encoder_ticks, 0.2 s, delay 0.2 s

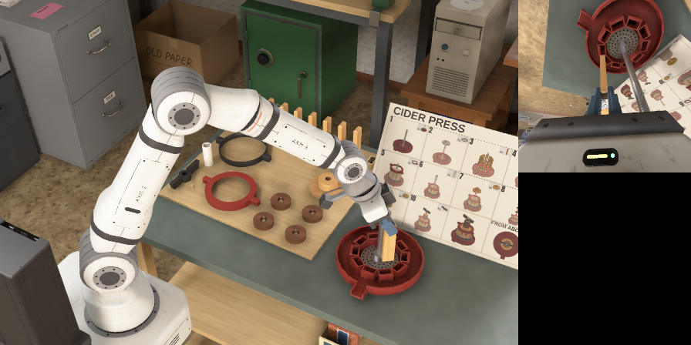R joints 47 23 106 -7 23 12, 463 -449 185, 28 -37 -89, 80 60 0, 11. Torso joints 447. Base. Camera -603 -826 1303, 63 42 -65, 52 -85 -5
2585,2312,3259,1971,2313,2182,11,447,0,0,2048

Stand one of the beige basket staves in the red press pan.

2585,2340,3278,1957,2267,2197,0,447,0,0,2048
